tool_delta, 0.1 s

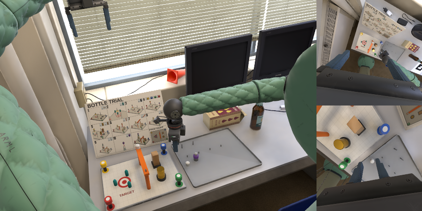R 15 716 759, 0 100 1, 16 -1 99, 37. L -253 171 805, 0 100 0, 89 0 46, 110. Base. Camera 1585, -5 54 84, 100 10 0

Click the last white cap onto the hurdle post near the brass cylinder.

R469503528500500482500 L500500500 B500500500
